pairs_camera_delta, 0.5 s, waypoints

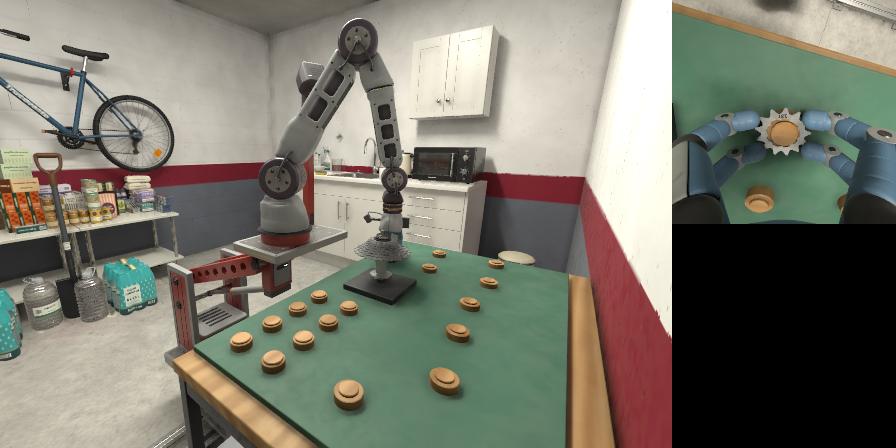R 174 108 966, 0 97 24, 36 -22 90, 40, tips 18 -30 133, 18 25 129, -18 25 130, -18 -27 130. Camera 359, 1 -97 -24

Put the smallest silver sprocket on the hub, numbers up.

position x=-1 y=-22 z=-11 rotation rx=+0.5 ry=-0.1 rz=+0.3 grip=-4 thumb thumb_x=+0 thumb_y=+0 thumb_z=+1 index index_x=+0 index_y=-3 index_z=-1 middle middle_x=+0 middle_y=-3 middle_z=-2 ring ring_x=+0 ring_y=+4 ring_z=-1
